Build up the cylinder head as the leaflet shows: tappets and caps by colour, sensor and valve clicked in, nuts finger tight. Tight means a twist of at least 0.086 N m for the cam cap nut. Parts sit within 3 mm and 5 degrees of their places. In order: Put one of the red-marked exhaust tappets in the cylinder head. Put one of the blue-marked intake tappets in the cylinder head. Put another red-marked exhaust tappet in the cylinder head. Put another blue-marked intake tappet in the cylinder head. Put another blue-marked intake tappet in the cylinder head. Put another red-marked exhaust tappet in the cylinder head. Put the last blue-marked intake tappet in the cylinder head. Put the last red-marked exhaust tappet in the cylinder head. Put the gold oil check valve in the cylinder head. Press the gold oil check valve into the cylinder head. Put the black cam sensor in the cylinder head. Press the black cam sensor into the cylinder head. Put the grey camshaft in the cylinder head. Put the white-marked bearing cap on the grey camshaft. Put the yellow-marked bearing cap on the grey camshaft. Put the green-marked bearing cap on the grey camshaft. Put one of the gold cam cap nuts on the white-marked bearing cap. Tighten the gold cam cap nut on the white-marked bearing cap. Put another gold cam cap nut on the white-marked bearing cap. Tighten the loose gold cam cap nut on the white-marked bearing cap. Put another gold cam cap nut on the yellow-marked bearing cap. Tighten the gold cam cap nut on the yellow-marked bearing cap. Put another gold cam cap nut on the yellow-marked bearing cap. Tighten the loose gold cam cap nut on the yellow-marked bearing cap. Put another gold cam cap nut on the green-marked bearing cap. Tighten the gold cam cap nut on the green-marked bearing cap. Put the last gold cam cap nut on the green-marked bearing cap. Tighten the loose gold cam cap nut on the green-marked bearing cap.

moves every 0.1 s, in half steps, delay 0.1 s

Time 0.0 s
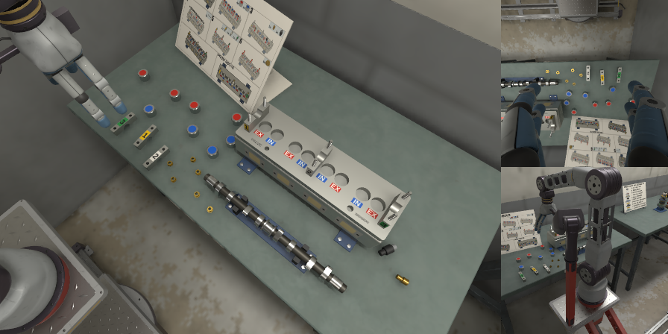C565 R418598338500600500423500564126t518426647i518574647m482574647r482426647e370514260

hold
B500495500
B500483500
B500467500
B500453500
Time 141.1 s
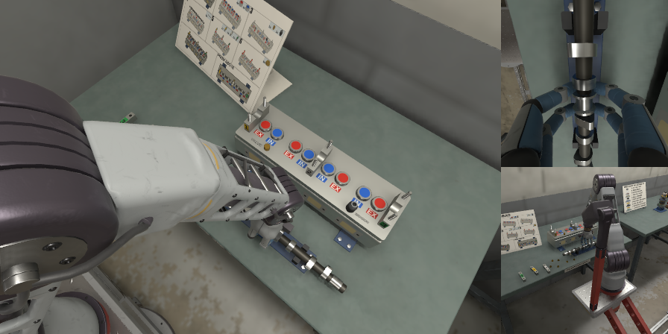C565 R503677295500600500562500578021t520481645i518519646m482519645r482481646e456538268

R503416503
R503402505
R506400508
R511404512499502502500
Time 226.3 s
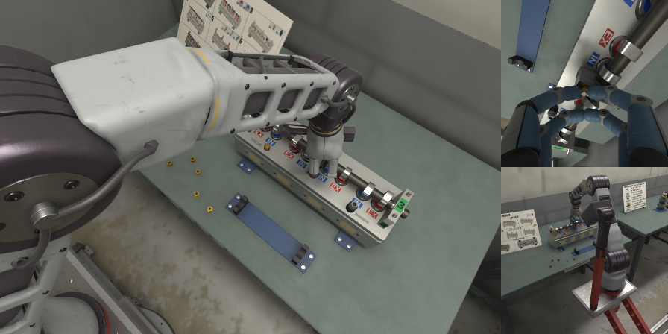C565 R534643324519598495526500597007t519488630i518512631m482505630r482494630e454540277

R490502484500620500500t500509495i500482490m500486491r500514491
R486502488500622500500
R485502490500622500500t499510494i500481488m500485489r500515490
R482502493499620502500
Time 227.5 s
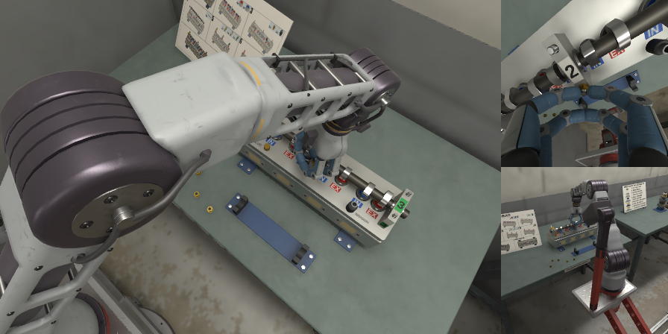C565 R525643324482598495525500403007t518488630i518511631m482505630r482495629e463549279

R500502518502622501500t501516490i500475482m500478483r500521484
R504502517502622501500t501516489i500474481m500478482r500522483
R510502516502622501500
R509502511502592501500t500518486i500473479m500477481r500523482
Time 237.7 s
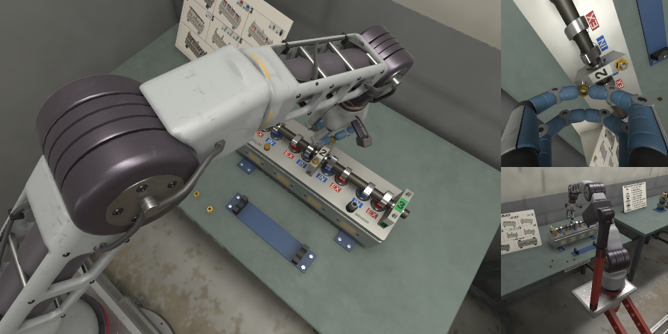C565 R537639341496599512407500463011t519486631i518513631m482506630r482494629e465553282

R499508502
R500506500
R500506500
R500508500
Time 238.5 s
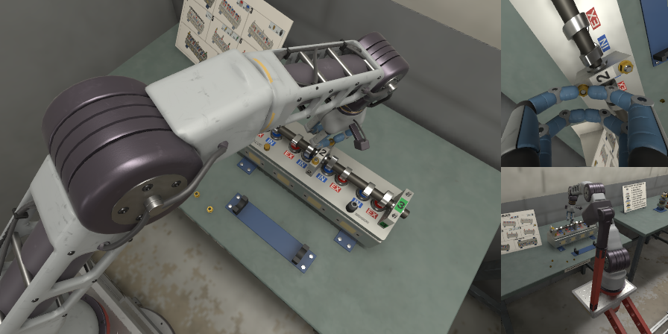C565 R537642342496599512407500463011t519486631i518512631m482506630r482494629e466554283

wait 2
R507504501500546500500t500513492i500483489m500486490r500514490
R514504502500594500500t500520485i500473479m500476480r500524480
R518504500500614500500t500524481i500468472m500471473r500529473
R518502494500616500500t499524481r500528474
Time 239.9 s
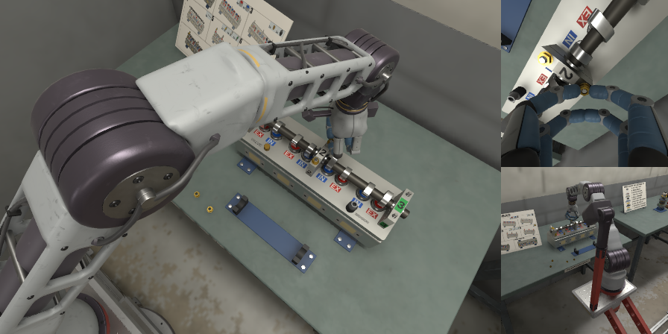C565 R544642337512599499506500600010t520488631i518514632m482505629r482495629e464553284

R489506485500618500500
R486504488500618500500
R484504492500618500500
R484506494500618500500
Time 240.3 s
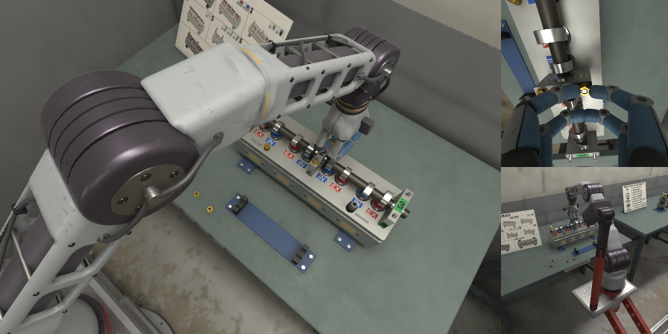C565 R542642333507599491579500562009t520488631i518514632m482505629r482495629e465555285

R483506499500616500500
R483504501500616500500i501465468m500471473
R482504506499618502500i501465468
R484504510499618502500i501465468
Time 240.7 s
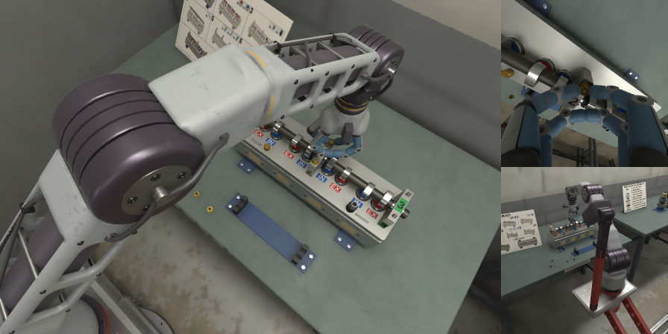C565 R538642332498599489598500483009t520488631i518514632m482505629r482495629e466556286

R487504513500618500500i502465468
R490506515500618500500i502465468
R494504516500618500500i502465468
R496504517500616500500i502465468
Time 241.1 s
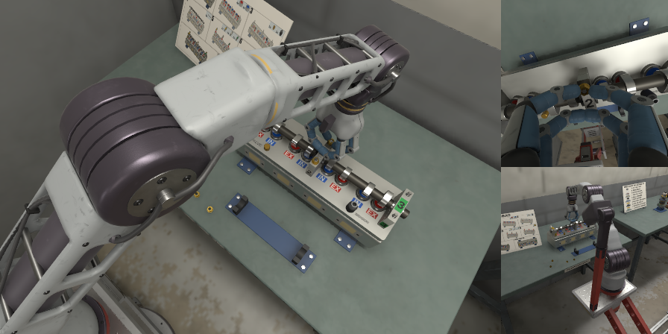C565 R535642335490599494552500415010t520488631i518514632m482505629r482495629e467557285

R500504518500616500500i502465468
R504504517502618501500i502465468
R508504515502618501500i502465468
R510504513502610501500t498519486i502471478m500476481r500523481
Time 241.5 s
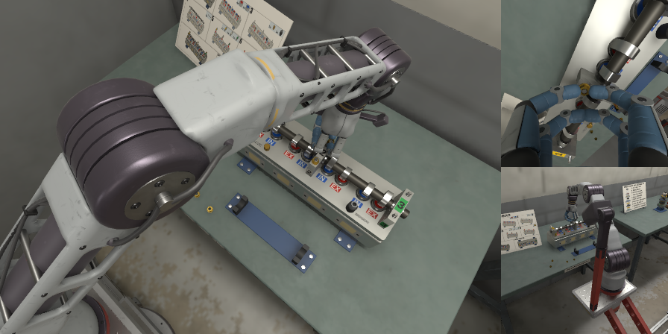C565 R534642339489599504471500404009t520488631i518514632m482505629r482495629e467556284

R508504506499570502500t499507496i501488494m500491495r500509495
R503504503499528502500t501500500i500499500m500499500r500501500
R500504500500506500500t501500499i500501500m500501500r500499500
Rt500500499i500502500
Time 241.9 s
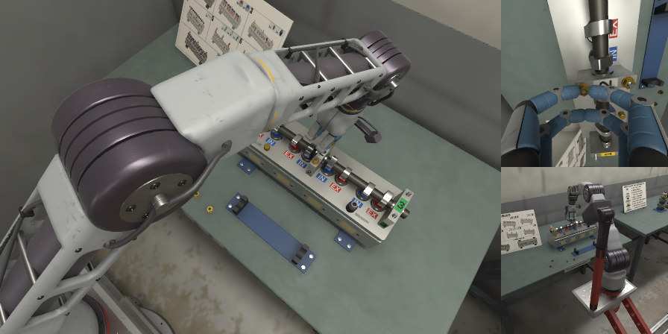C565 R536642341492599508427500432010t520487632i518513632m482506630r482495630e467555284

Rt500499499m500500499r500500499
Rt500497499i500504500m500502499r500498499
Rt500494500i500506500m500507500r500493500
Rt499493500i500508499m500510501r500490501
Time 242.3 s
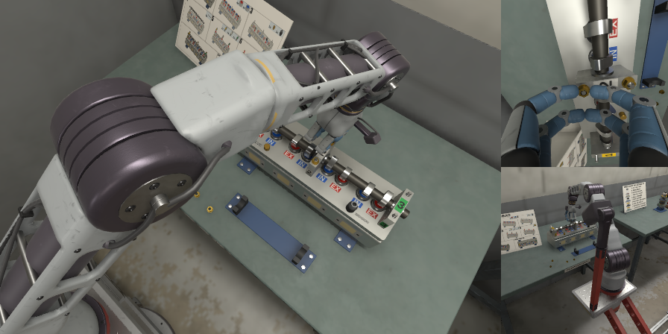C565 R536643341492599508427500432014t520485631i518515632m482508630r482493629e467555284

Rt499496500m500510501r500490501
Rt499499500i500503499
Rt499501500i500500499
Ri500498500
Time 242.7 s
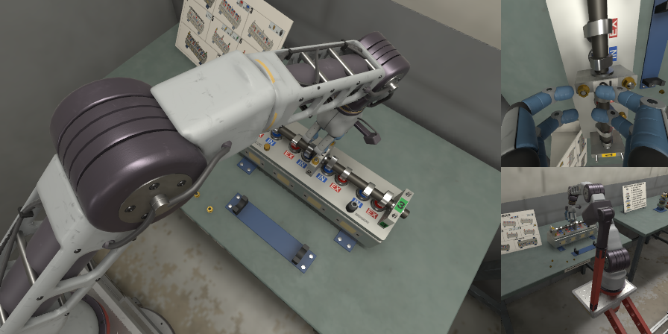C565 R536643341492599509427500432027t519479631i518523631m482518630r482482630e467555283

Rt500501500i500497500
hold
hold
R497496495502452501500
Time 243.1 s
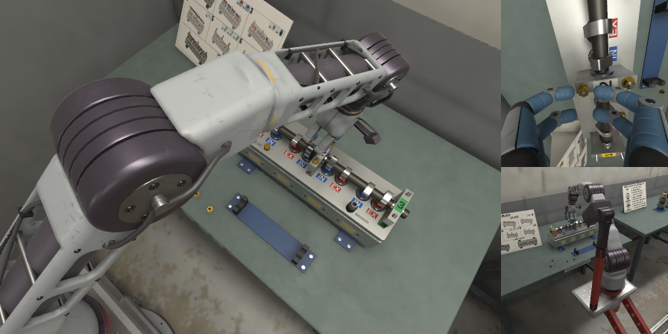C565 R536643341492599509427500432023t519480631i518520631m482519630r482481630e467555283

R492492488502402501500
R493492484500380503500
R494494482499380502500
R500496482499380502500
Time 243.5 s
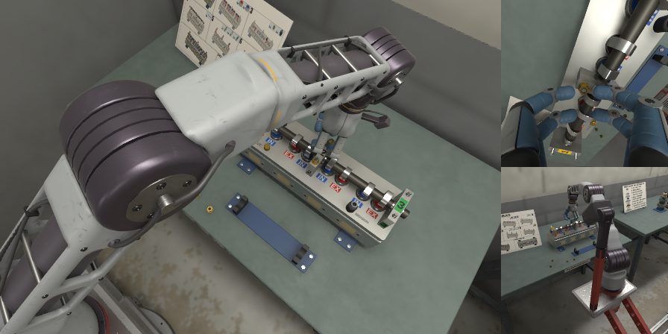C565 R535641338487599502485500401023t519480631i518520631m482519630r482481630e468557284

R504494483499380502500
R508498484499380502500
R510498485499380502500
R513498487499380502500
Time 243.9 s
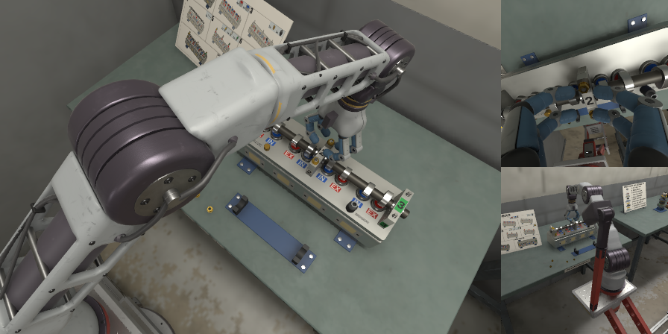C565 R536641334490599491566500425023t519480631i518520631m482519630r482481630e468558286

R516500493497380500500
R517500496497380500500
R518500500497380500500
R519498503498380499500
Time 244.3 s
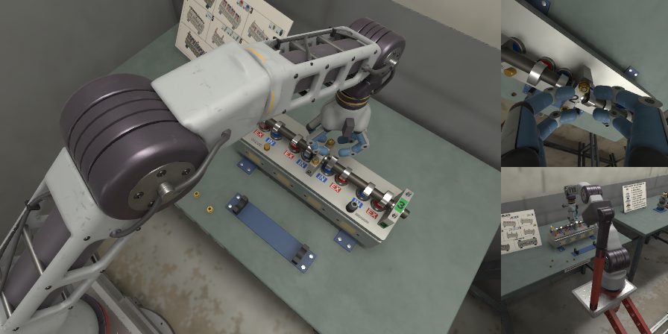C565 R539641332500599484600500503023t519480631i518520631m482519630r482481630e466558287

R515500507498378499500
R514500512498378499500
R513500513498380499500
R508500515498382499500
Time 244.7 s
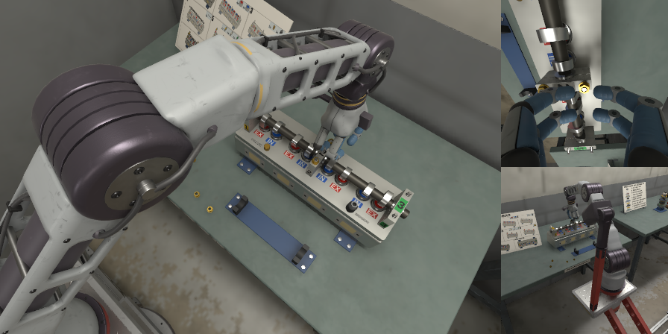C565 R543641334513599490561500579023t519480631i518520631m482519630r482481630e463554286

R506500515500386497500
R501500517500388497500
R497502516500390497500
R494504516501390498500t500504500i500496500m500496500r500504500
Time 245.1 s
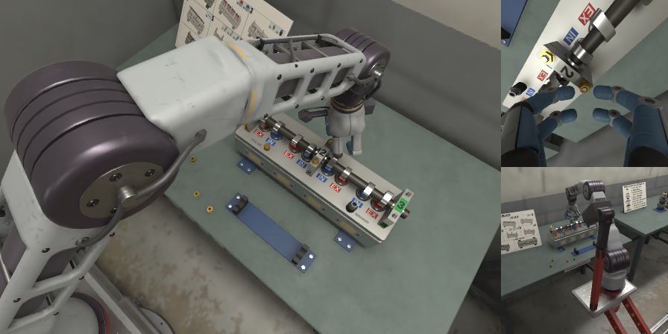C565 R544641338518598503483500598023t519480631i518520631m482519630r482481630e462550283

R493504515501390498500t500505500i500495500m500495500
R491506511501390498500i500495500m500495500r500504500
R487506510501390498500t500503500i500495500m500495500r500505500
R489504507501406498500t500503500i500495500m500495500
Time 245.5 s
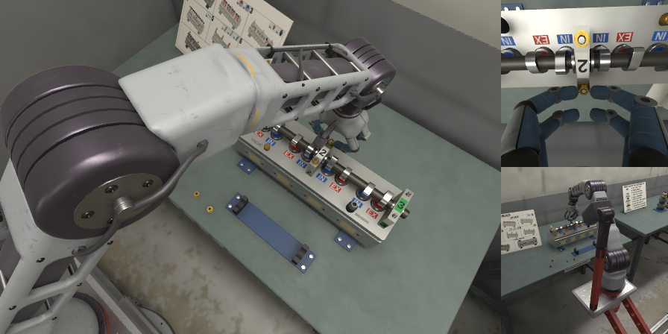C565 R542642341511598516417500556014t519485631i518515631m482514630r482485630e462549281

R493502505500448500500t500503500i500495500m500495500r500505500
R497500500500484500500t500498499i500500499m500495500r500505500
Rt500498499i500500499m500495500r500505500
Rm500495500r500505500
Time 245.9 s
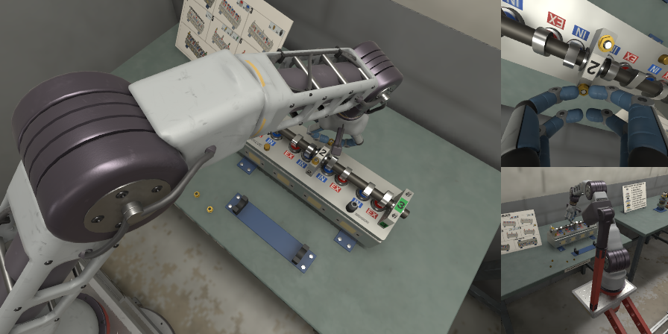C565 R540642342505598519403500526012t519485631i518513631m482508631r482491630e464550280

Rt500503499i500497498m500497498r500502498
R504500498500516500500t500513494i500483490m500485489r500515490
R508500496500554500500t500520487i500472479m500474477r500526478
R512500492500588500500t500521484i500468473m500471472r500529473
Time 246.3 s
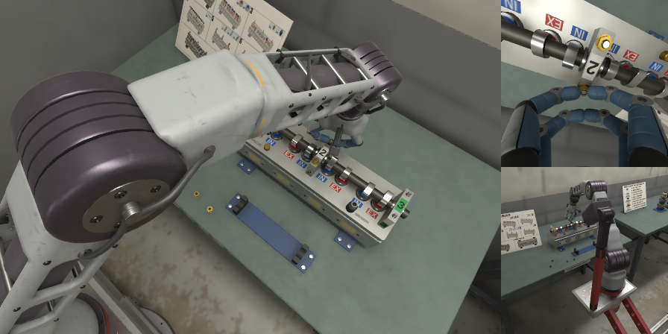C565 R541642342507598518406500535007t519488630i518512630m482505629r482494629e464550280

R512500489500604500500m500472474r500528474
R510500488500606500500t499522483i500467472m500471473r500529474
R507502485500606500500
R504502485500606500500
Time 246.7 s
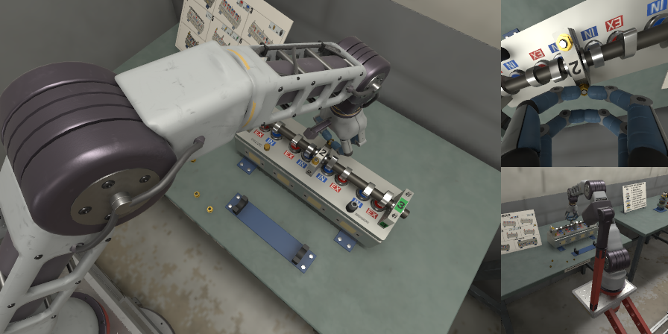C565 R544642339518598509454500589007t518488630i518512630m482505629r482495628e461549281

R503502484500608500500
R499502483500612500500
R496502483500616500500
R493502484500620500500
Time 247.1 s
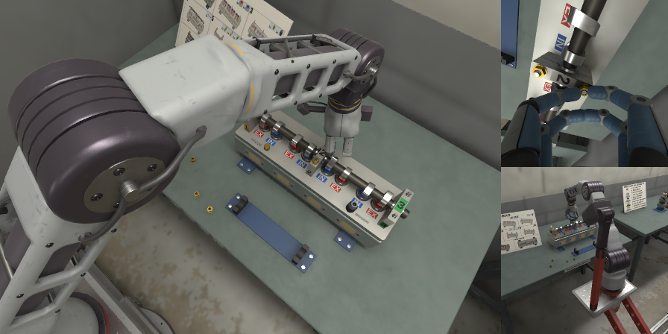C565 R544642336519598494532500595008t517488630i518512631m482505629r482495629e461551284

R489502485500622500500
R486502488500622500500
R484502492500622500500
R484502494499622502500
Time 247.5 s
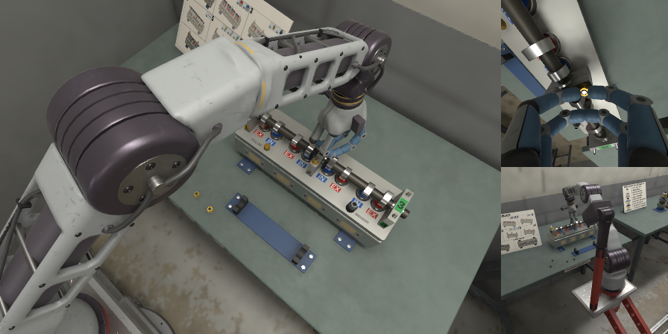C565 R541642333507598482594500535008t517488630i518512631m482505629r482495629e464556288

R483502499499622502500
R482502503500622500500
R484502507500622500500t502522483i499467470
R485502508502622501500
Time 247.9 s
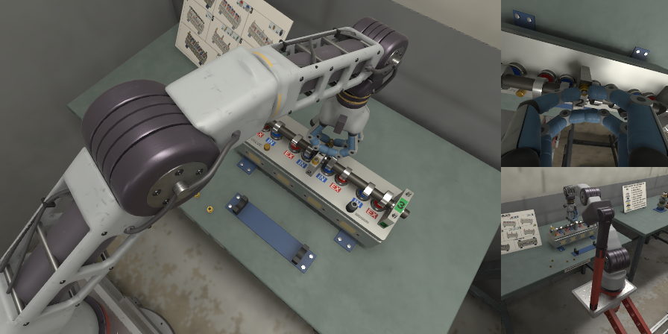C565 R537642333491598483586499450007t517488630i518512631m482505629r482495629e469562289

R490502512502622501500
R493502515502622501500
R497504516500622500500
R501504517500622500500
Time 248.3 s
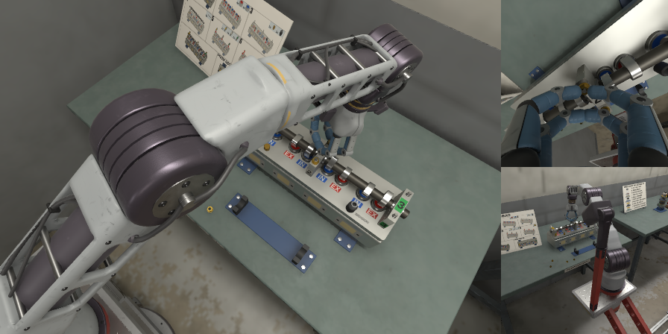C565 R534642337481598497516500401007t519489631i518512631m482505629r482495629e471562286

R504504517502622501500
R508504515502624501500
R509504511502606501500t499514490i499477484m500480485r500520486
R506504505500560500500t500503498i500495498m500496498r500504498
